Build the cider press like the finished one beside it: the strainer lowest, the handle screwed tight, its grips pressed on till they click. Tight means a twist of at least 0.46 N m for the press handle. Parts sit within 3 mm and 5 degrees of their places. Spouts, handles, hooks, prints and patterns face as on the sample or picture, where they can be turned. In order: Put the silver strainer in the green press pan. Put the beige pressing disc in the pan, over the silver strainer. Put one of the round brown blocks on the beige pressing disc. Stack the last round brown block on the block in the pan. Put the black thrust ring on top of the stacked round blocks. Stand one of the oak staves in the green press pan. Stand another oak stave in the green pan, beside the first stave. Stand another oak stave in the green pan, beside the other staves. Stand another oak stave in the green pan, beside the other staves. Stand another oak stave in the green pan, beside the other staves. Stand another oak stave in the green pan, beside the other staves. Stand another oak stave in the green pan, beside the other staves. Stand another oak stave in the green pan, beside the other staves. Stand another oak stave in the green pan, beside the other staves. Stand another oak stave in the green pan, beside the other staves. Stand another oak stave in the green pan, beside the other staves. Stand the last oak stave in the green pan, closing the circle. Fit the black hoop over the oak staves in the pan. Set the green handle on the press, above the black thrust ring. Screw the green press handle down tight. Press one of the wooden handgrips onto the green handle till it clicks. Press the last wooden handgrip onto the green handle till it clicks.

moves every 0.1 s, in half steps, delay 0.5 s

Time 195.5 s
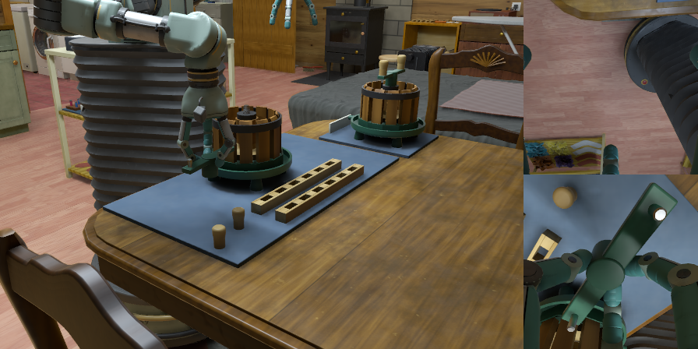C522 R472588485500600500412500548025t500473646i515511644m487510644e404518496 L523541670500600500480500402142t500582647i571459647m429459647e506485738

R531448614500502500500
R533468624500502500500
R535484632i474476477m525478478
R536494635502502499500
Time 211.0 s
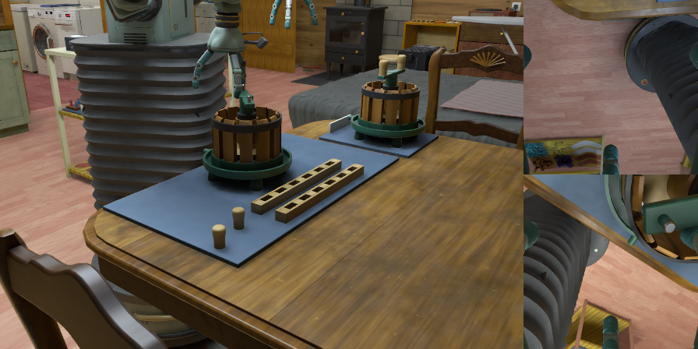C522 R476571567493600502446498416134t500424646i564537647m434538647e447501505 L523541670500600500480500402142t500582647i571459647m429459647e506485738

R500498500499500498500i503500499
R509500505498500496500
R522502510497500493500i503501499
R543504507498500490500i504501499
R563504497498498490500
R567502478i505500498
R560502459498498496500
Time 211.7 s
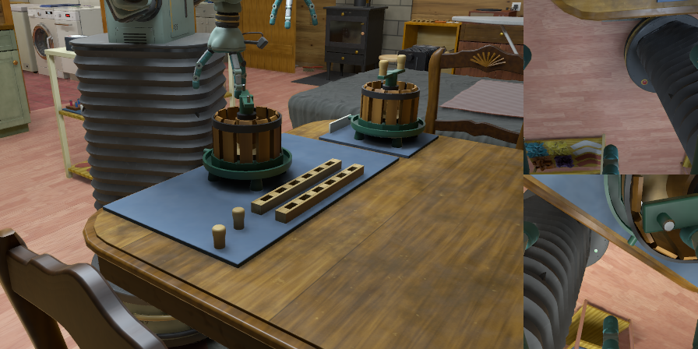C522 R476571567494600502446498416134t500424646i564537647m434538647e447501505 L523541670500600500480500402142t500582647i571459647m429459647e506485738

R541500446
R522500443
R505500449499500498500
R495500456i503502499
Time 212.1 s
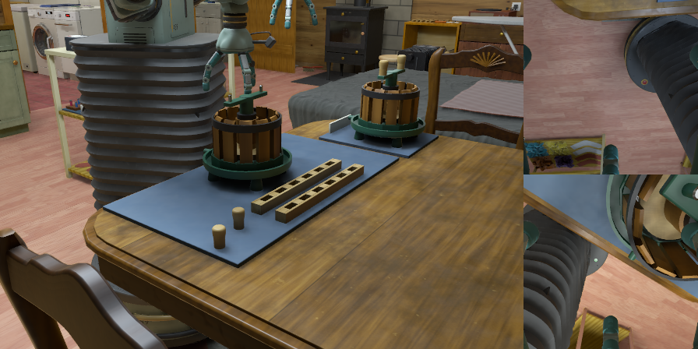C522 R485572567499600500446500416135t500424646i565538647m434538647e451500507 L523541670500600500480500402142t500582647i571459647m429459647e506485738

R502498462499510498500i502503499
R518498463500524500500
R530498464500536500500
R533500462500544500500i501503500
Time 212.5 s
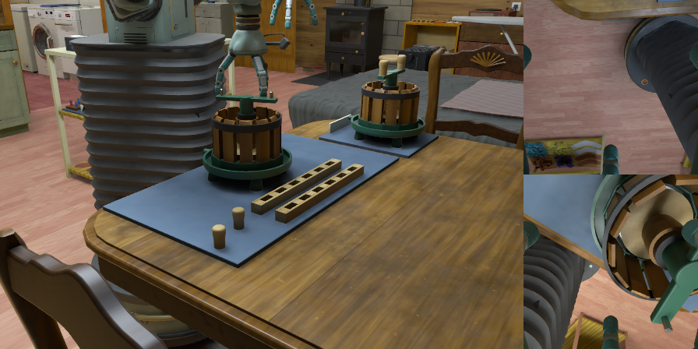C522 R491572558499600500447500415136t500424646i567536646m434538647e447501505 L523541670500600500480500402142t500582647i571459647m429459647e506485738

R529498467500548500500i500503500
R519498474499550498500
R511498482499550498500i499502500
R508500485500550500500i499501500
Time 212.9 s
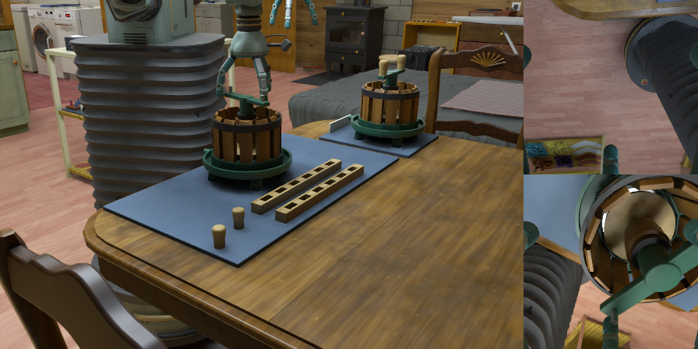C522 R493572552500600500438500422137t500424646i568537646m434538647e444502503 L523541670500600500480500402142t500582647i571459647m429459647e506485738

R507500486500550500500i498501500
R504498485500550500500e500500500
R503498483500548500500i498500501
R501498484500548500500
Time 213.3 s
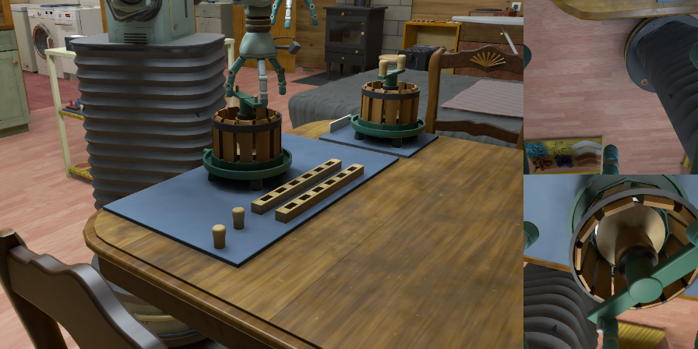C522 R498572547500600500418500443138t500424646i568539646m434538646e444503503 L523541670500600500480500402142t500582647i571459647m429459647e506485738

R501498484500550500500
R500498485500550500500i498502500
R499498487500540500500m502496501
Ri497504500
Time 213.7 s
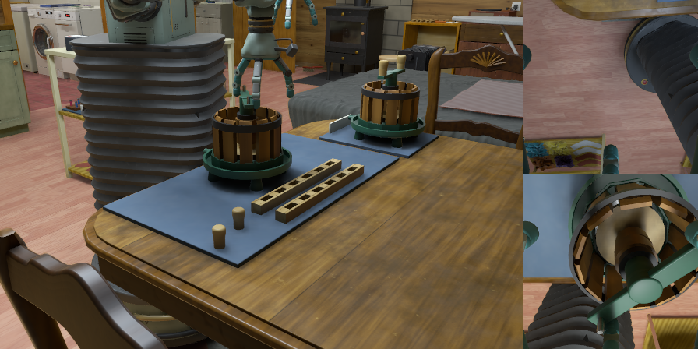C522 R499573545500600500406500465138t500424646i567539646m434539646e444504503 L523541670500600500480500402142t500582647i571459647m429459647e506485738

Rm502493502
Rm503492502
Ri498507499m503491502
Ri498508499m503490502
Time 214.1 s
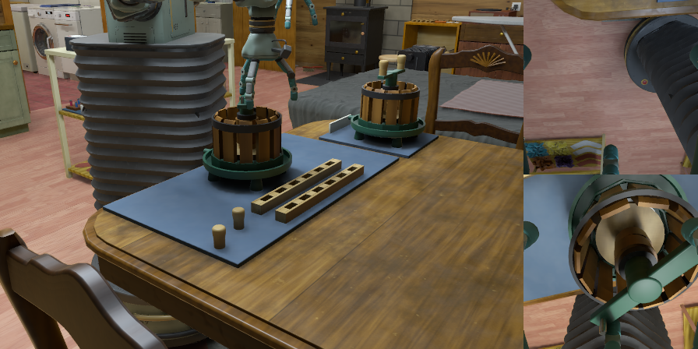C522 R500572542500600500400500492138t500424646i567535647m433542646e443505502 L523541670500600500480500402142t500582647i571459647m429459647e506485738

R497500499502510499500i498509499m504489502
R497500495502522499500m504488502
R498498490500534500500i497510499
R498498486500542500500i497511499m503488502
R497498488500542500500m504487503
R496498491i497512499
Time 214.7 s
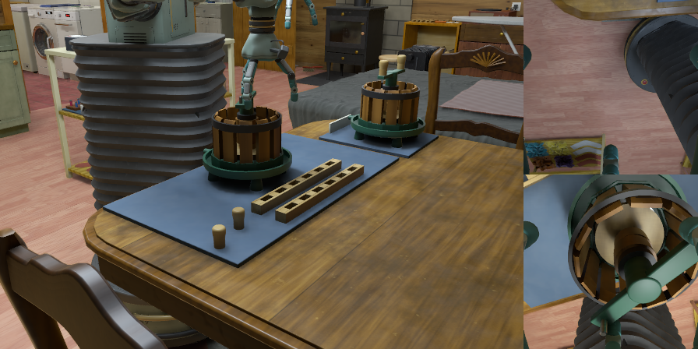C522 R499572542500600500400500497137t500424646i567533647m433542646e442505502 L523541670500600500480500402142t500582647i571459647m429459647e506485738

R497498495502520499500m505484503
Ri497517499m506483504
Ri498518498m507482504
R498500501i498519498m507480504
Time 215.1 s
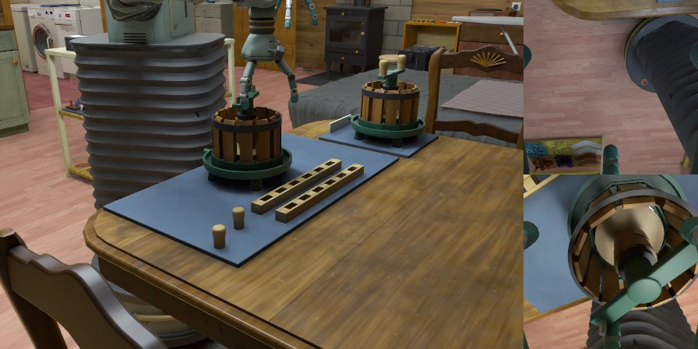C522 R499573540500600499401500513137t500424646i566533647m433542645e441506501 L523541670500600500480500402142t500582647i571459647m429459647e506485738

Ri499518497m508479504
Ri499519497m508478504
Ri499519497m508478504
R498500496502518499500i499520496m508477503
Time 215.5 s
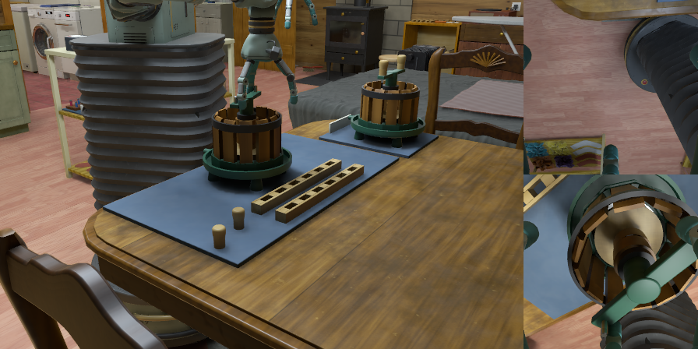C522 R499572539499600499402500519137t500424646i566531648m432544645e441506501 L523541670500600500480500402142t500582647i571459647m429459647e506485738

R497500493502526499500i499521496m508476503
R496500491501534497500i499521496m508475503
R495500489501536497500i499522495
R496500491502532499500i499523495m509474503
Rm509473503
Ri500525495m510472503
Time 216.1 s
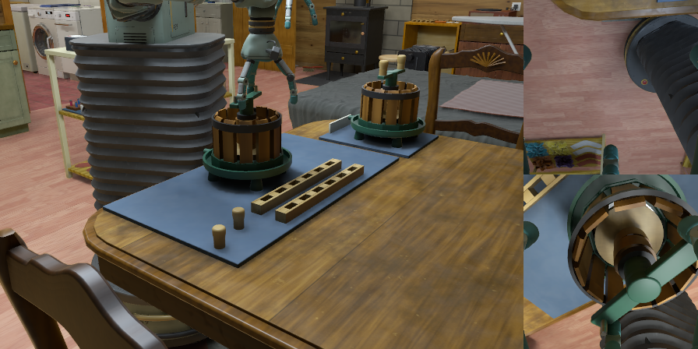C522 R499572539499600499402499520137t500424646i567532647m433542646e441506501 L523541670500600500480500402142t500582647i571459647m429459647e506485738

Ri500526494m511471503
Rm511470503
Ri501527493m511469503
R498500496502520499500i501528493m512468503
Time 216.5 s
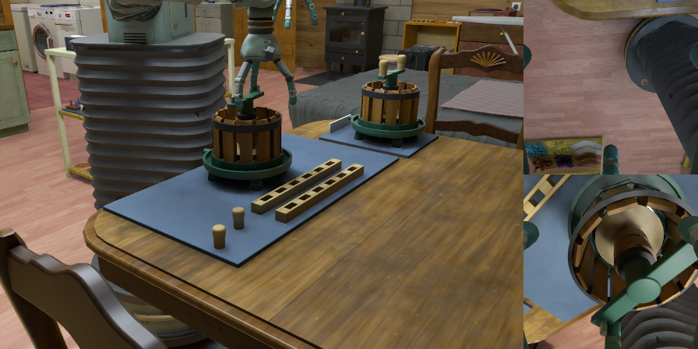C522 R499572538500600499405500530137t500424646i566531647m432543645e440507501 L523541670500600500480500402142t500582647i571459647m429459647e506485738

R497500495501524497500i501529493m512467503
R497500495501528497500i501530493
Ri502530492m513466503
R497500495502524499500i502531492m513465503
Ri502532491m514464502
Rm514463502
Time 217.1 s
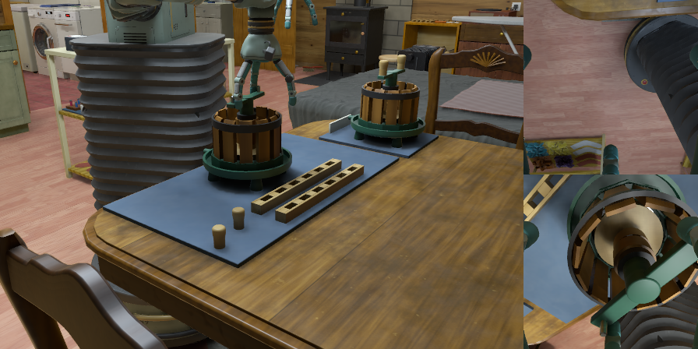C522 R499572538499600499405500530137t500424646i566532647m432542645e440507501 L523541670500600500480500402142t500582647i571459647m429459647e506485738

Ri502533490m514462502
Ri502534490m515461502
R498500496502518499500i503535489
R499498498502512499500m515460502
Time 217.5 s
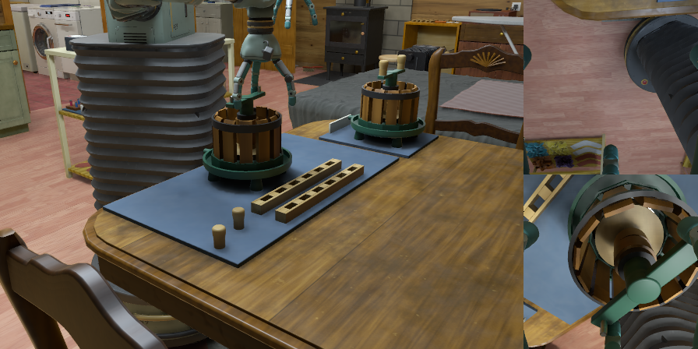C522 R499572538500600499406500533137t500424646i566532647m432542645e440507501 L523541670500600500480500402142t500582647i571459647m429459647e506485738

R499498503502502499500i503536488
R500494504502492499500i503536488m516460501
R501482506502490499500i503536487m517462501
R501464506500494500500
R502442504500500500500m516466500
R501418502m517471500e504458509
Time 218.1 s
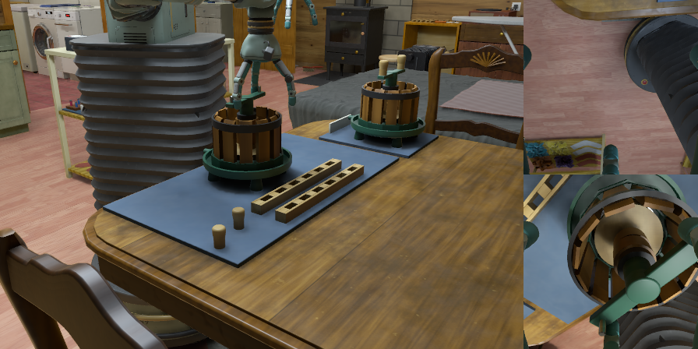C522 R499572538499600499405500531136t500424646i566534647m432540646e440507501 L523541670500600500480500402142t500582647i571459647m429459647e506485738

R497412495i503524489m516475500
R501424482t500502500i500488505m512493501
R493448466499508503500t500510500i490473509m495524500
R490468445498508501500t500512500i488470509m489530499
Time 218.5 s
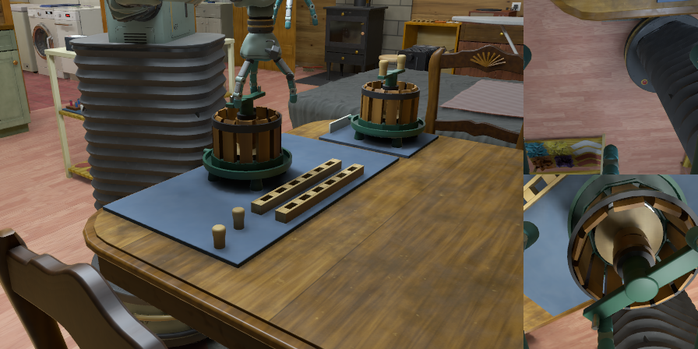C522 R499570539501600500401501516136t500424646i566545645m433528647e440505501 L524541670500600500480500402142t500582647i571459647m429459647e506485738

R484482428500508500500t500510500i489478505m489524498
R483492415500506500500t500507500i489487502m493512498
R481496412500506500500t500506500i489491501m497505499
R483500411500506500500t500506500i489493500
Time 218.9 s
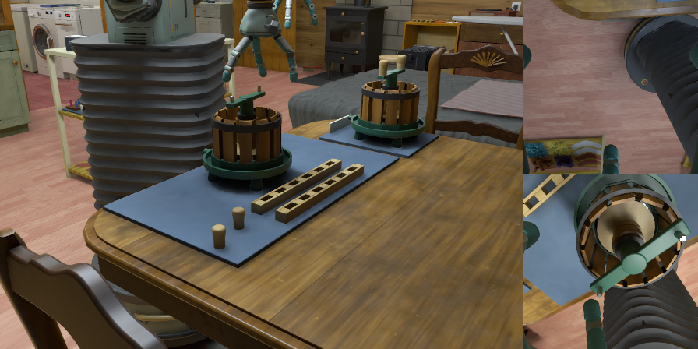C522 R499557537500600500402500521127t500427647i568555642m447512649e438499502 L524541670500600500480500402142t500582647i571459647m429459647e506485738

R481500412500506500500t500506500i490494500
R482504414499506498500t500505500i490494500
R482512418497506499500t500504500i490494500
R484522424498506501500t500504500i490494500
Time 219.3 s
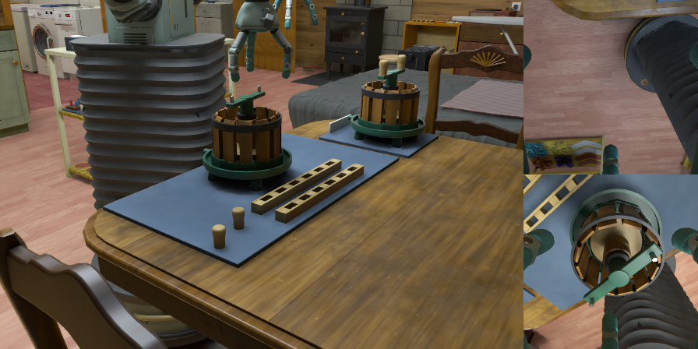C522 R497555524500600500403500525115t500439647i553531647m437536647e431500499 L523541670500600500480500402142t500582647i571459647m429459647e506485738

R485536430498506501500t500504500i490494500
R487548438500506500500t500505500i490494500
R486560442500506500500t500505500i490494500
R488566446499506498500t500505500i490494500
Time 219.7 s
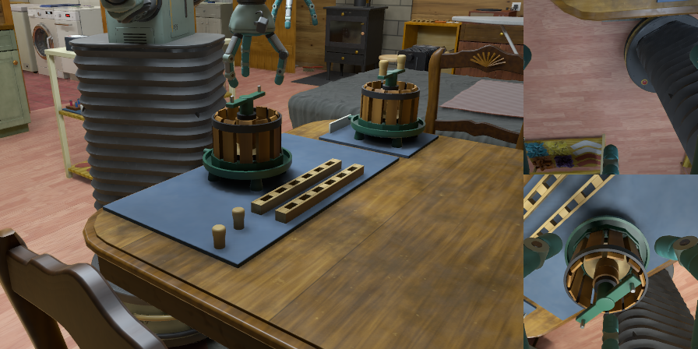C522 R494555511500600501404500528103t500445647i543525647m436537647e426502498 L523541670500600500480500402142t500582647i571459647m429459647e506485738

R488568446499506498500t500507500i496497500
R489570448499506498500t500511500i496497500
R489570448498506501500t500511500i497498500
R489570448498508501500t500512500e504516500
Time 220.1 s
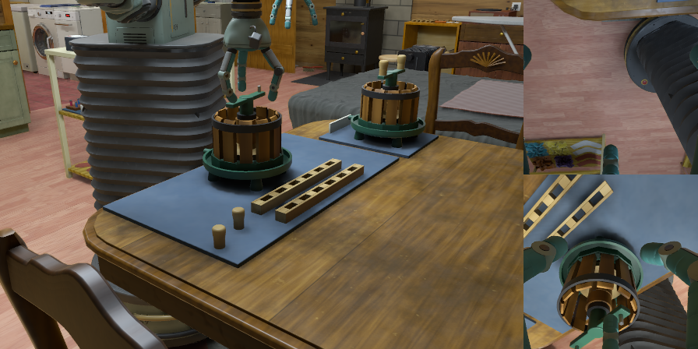C522 R492564498500600500405500532089t500451647i530518647m436537647e422507497 L523541670500600500480500402142t500582647i571459647m429459647e506485738

R489570448t500512500e509514500
R489570448499506498500t500504499i493496498m508496502e513514500
R489570448499506498500t500501500i499500500m500500499
R489570448499506498500t500503500m507496499
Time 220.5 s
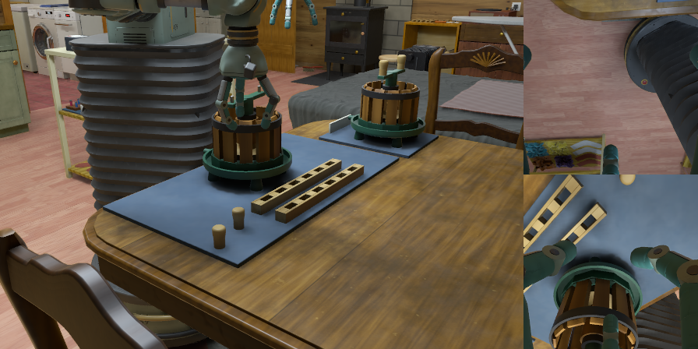C522 R491574489500600500406500535079t500459647i525514647m436537647e420510496 L523541670500600500480500402142t500582647i571459647m429459647e506485738

R489570452500506500500i503502501m507496499
R490568460500506500500t500504500m509494499
R492562473m510494500
R496550486m511494500
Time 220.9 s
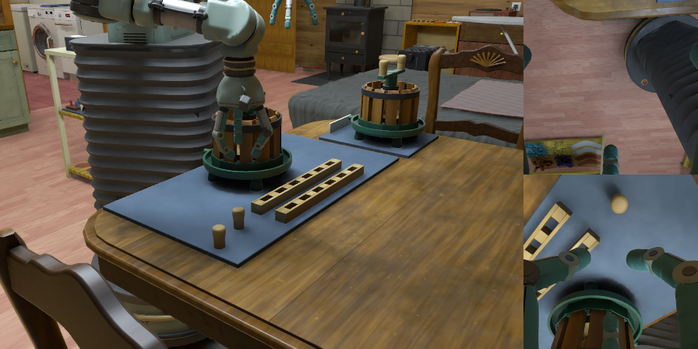C522 R489588479500600500408500539065t500470646i520511646m440535648e422514496 L523541670500600500480500402142t500582647i571459647m429459647e506485738

R497532495m511494500
Rm511494500
R498504501m511494500
Rm510494500
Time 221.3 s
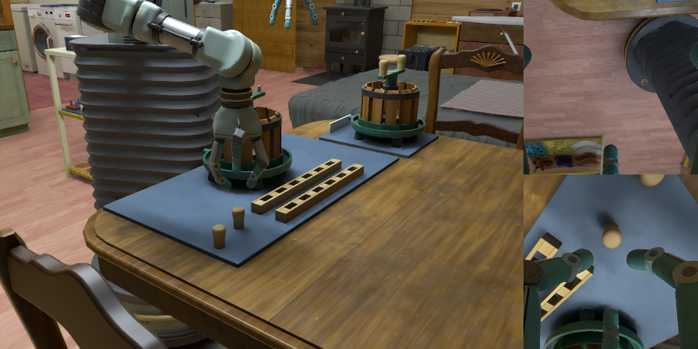C522 R487599472499600501409499541059t500474646i522513647m447530646e425517497 L523541670500600500480500402142t500582647i571459647m429459647e506485738

Rm510494500
Rm510494500
Rm510494500
Rt500507498i491495497m508496498
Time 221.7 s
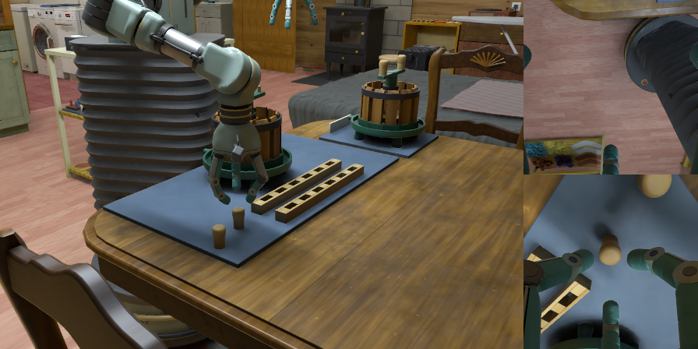C522 R487605471500600500409500542049t500474646i522513647m461523646e427520497 L523541670500600500480500402142t500582647i571459647m429459647e506485738

R498496501t500501500i500500499m499500500
Rt500499500i501501500m503498500
Rm502499501
hold
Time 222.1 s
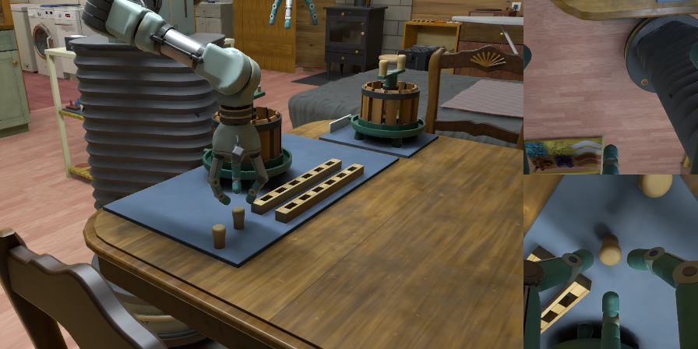C522 R487605471500600500409500542040t500474646i522513647m472516647e427520497 L523541670500600500480500402142t500582647i571459647m429459647e506485738

hold
R499504503m500499500
R499512503t500505498i493496497m507496497
R498524501t500502500i499499500m502499500
